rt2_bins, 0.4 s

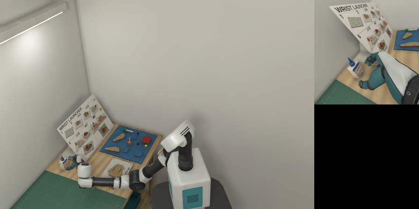R 637 -444 61, 71 -31 -63, -38 -93 3, 60, tips 15 9 124, 24 84 125, 6 84 126, -10 40 66, -21 39 60. Base. Camera 303 868 1450, -13 -79 -59, -99 16 1

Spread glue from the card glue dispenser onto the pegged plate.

0 138 117 123 128 119 114 96 128 128 128 128 128 128 128 128 128 128 128 128 128 128 128 128 128 128
